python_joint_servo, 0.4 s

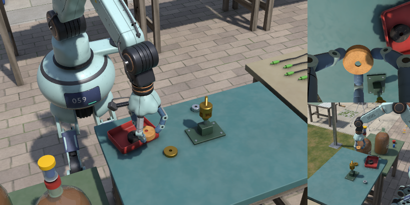R joints -15 29 88 -3 54 -130, 513 137 136, 0 0 -100, -83 56 0, 48, tips 0 -33 146, 27 16 146, -27 16 146. Torso joints 242. Camera 1332 -69 871, -77 22 -60, 31 95 -5
arm.servo_j([-0.258, 0.501, 1.532, -0.053, 0.949, -2.263])
arm.gripper.move(0.048)
arm.move_thumb(0.000, -0.033, 0.146)
arm.move_index(0.027, 0.016, 0.146)
arm.move_middle(-0.027, 0.016, 0.146)
torso.move(0.242)

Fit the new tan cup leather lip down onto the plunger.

arm.servo_j([-0.402, 0.433, 1.432, -0.069, 1.129, -2.123])
arm.gripper.move(0.033)
arm.move_thumb(0.000, -0.026, 0.144)
arm.move_index(0.018, 0.011, 0.143)
arm.move_middle(-0.019, 0.011, 0.143)
